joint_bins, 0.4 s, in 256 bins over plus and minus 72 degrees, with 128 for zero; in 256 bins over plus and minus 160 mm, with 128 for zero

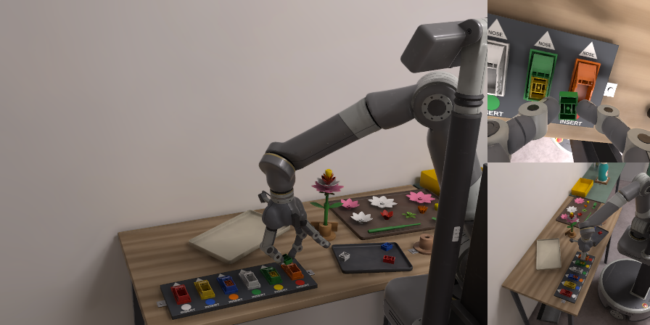R joints -80 14 -21 112 -21 68 113, 309 382 84, 8 -11 -99, 32 -94 13, 17, tips 0 -22 175, 30 113 166, 0 18 178, -30 112 168. Torso joints 578. Camera -927 744 845, 91 -18 -36, -20 -98 0

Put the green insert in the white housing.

123 149 131 103 129 140 145 3 128 128 128 128 128 128 128 128 128 128 128 128 128
